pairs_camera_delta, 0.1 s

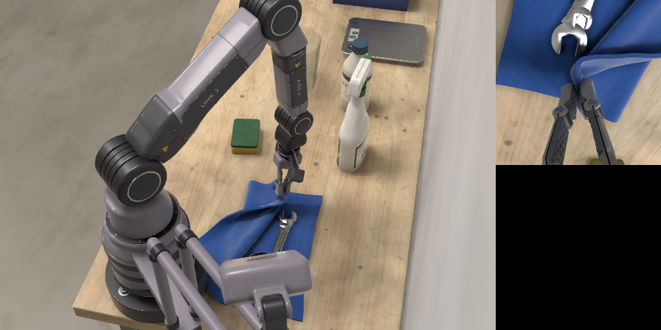R 77 50 1512, -7 73 68, -91 23 -34, 4. Camera 1213, -4 -67 -74

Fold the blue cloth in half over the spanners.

position x=+24 y=+14 z=+7 rotation rx=+1.0 ry=-3.8 rz=-4.2 grip=-4
